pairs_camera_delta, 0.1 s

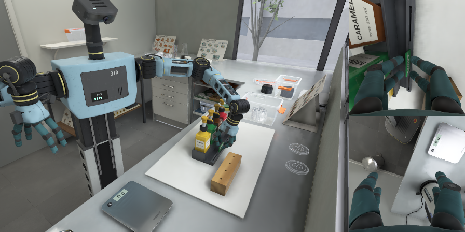R -405 81 649, 0 89 45, 97 12 -23, 112, tips 19 -66 131, 19 66 131, -19 66 131, -19 -66 131. L 238 138 1066, -22 81 55, 82 46 -34, 12, tips 19 14 131, 19 -14 131, -19 -14 131, -19 14 132. Base. Camera 667, 0 -89 -45

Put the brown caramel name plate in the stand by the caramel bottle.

R: position x=+0 y=+0 z=+0 index index_x=+0 index_y=+0 index_z=+0 middle middle_x=+0 middle_y=+0 middle_z=+0 ring ring_x=+0 ring_y=+0 ring_z=+0 | L: position x=+18 y=-35 z=-8 rotation rx=-0.5 ry=+0.4 rz=-0.8 grip=+4 thumb thumb_x=+0 thumb_y=+2 thumb_z=+0 index index_x=+0 index_y=-2 index_z=+0 middle middle_x=+0 middle_y=-2 middle_z=+0 ring ring_x=+0 ring_y=+3 ring_z=+0 | base forward=+0 left=+0 turn_left=+0.0
